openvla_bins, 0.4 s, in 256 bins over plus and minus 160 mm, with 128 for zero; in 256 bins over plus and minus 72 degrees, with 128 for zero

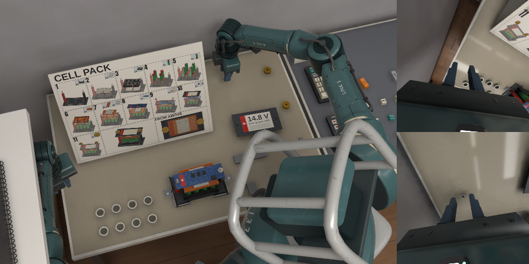R 87 -190 1552, -1 44 90, 26 87 -42, 30. L -366 144 1289, -2 44 90, 86 -44 24, 26. Base. Camera 2144, 2 -44 -90

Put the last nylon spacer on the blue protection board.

127 136 143 128 128 128 70 128 128 128 128 128 128 60 128 128 128
